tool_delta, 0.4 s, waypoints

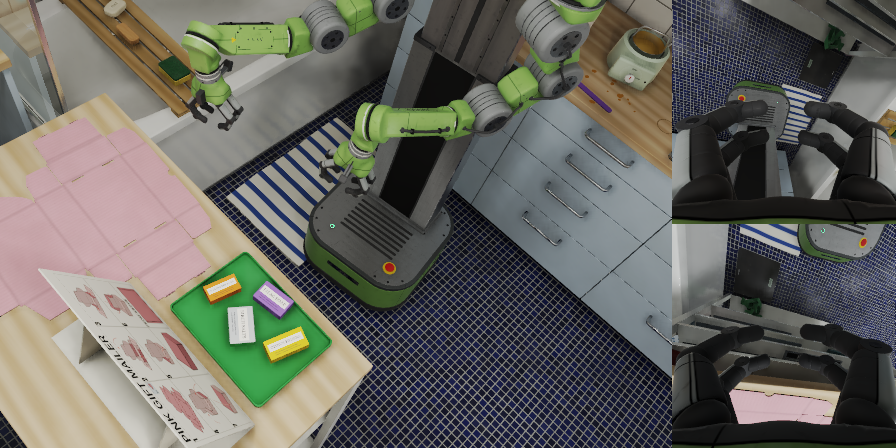R -113 1261 1061, 12 99 -6, 89 -14 -43, 35, tips 18 -27 131, 18 24 131, -18 24 131, -18 -24 131. L 208 1261 904, -13 99 6, -89 -14 44, 35, tips 18 27 131, 18 -24 131, -18 -24 131, -18 24 131. Base. Camera 2157, 13 84 52, 99 -15 0

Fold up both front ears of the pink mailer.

R501500500500500500497t500504500i500500499m500500499r500500499 L499500500500500500487t500495499i500505499m500505499r500495499
